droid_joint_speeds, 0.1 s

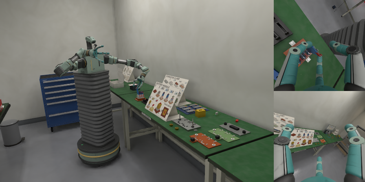R joints 72 66 -34 140 -154 78 -59, 505 -242 1387, 94 32 -7, 33 -94 3, 142, tips 0 -82 147, 71 41 147, -71 41 147. L joints 71 51 -86 76 148 -87 97, 499 236 954, -18 -63 -75, -50 -60 62, 53, tips 0 40 146, 27 -16 152, -27 -15 151. Torso joints 457. Base. Camera 1946 -1661 1504, -59 77 -24, 80 59 -6

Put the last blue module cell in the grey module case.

[-0.01, 0.00, 0.00, -0.01, 0.00, -0.01, 0.00, 0.00, 0.000, 0.000, 0.000, 0.000, 0.000, 0.000, 0.000, 0.000, 0.000, 0.12, -0.19, -0.13, -0.26, 0.13, -0.27, 0.23, 0.66, 0.000, 0.000, 0.000, 0.000, 0.000, 0.000, 0.000, 0.000, 0.000, 0.000, 0.000, 0.000, 0.00]
